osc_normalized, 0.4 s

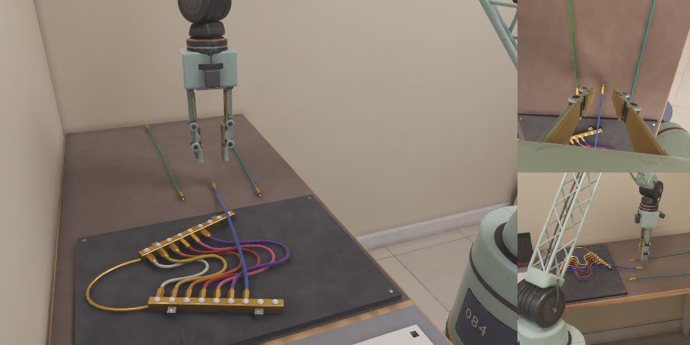R 536 -516 94, 1 9 -100, -100 9 0, 46. Base. Camera 751 384 547, -31 -82 -48, -94 34 2

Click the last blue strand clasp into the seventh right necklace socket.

[0.004, 0.026, -0.059, 0.014, 0.003, 0.014, 0.71, 0.000, 0.000, 0.000]
